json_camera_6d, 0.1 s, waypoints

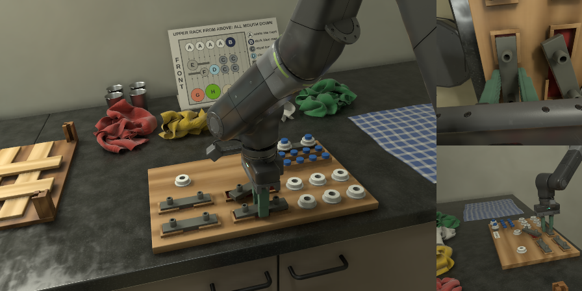R 89 127 759, 8 87 48, -20 -45 87, 25. Base. Camera 1375, -8 -88 -48
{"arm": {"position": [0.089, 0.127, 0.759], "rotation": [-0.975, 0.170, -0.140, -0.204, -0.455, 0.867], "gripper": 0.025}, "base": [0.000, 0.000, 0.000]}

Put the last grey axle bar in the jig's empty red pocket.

{"arm": {"position": [0.092, 0.130, 0.760], "rotation": [-0.976, 0.169, -0.141, -0.204, -0.455, 0.867], "gripper": 0.000}, "base": [0.000, 0.000, 0.000]}
